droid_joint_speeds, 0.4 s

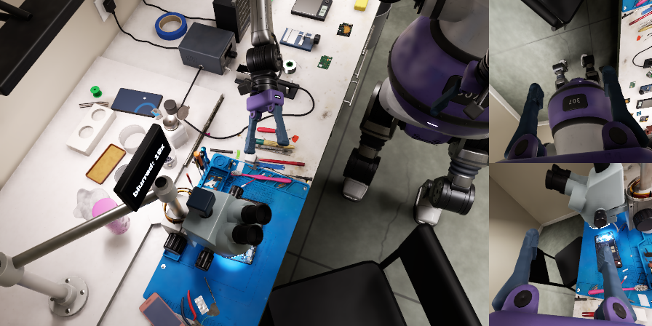R joints 31 100 -52 121 -72 -5 -154, 501 -410 247, 88 36 -30, 6 -72 -69, 100. L joints 121 7 -89 91 -59 94 -95, 375 -37 381, 0 0 -100, 0 -100 0, 100. Torso joints 211. Camera 940 -211 1082, -40 -24 -88, -39 92 -7

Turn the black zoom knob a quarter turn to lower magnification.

[-0.06, -0.07, -0.18, -0.06, -0.15, -0.47, 0.00, 0.00, 0.00, 0.00, 0.00, 0.00, 0.00, 0.00, 0.00, 0.00, 0.000]
